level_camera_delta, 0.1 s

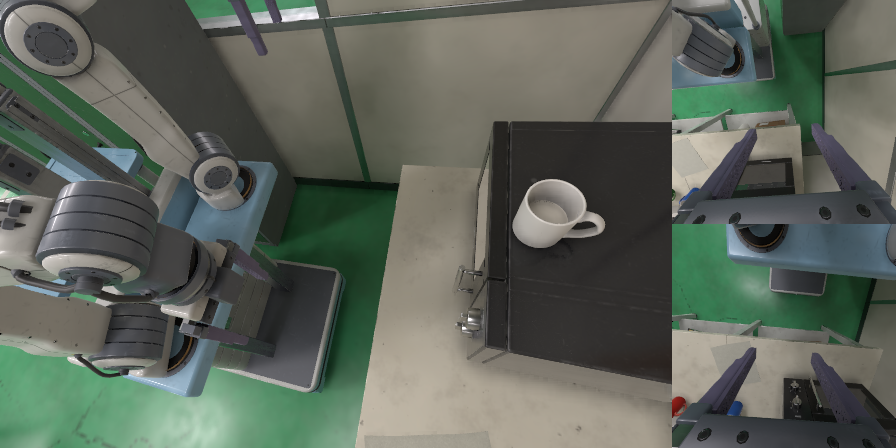R -224 424 106, 0 100 0, 22 0 97, 80. L -208 341 589, 0 100 0, 22 0 97, 80. Camera 1701, -20 87 45, 97 23 0

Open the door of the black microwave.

R500529500 L500529500
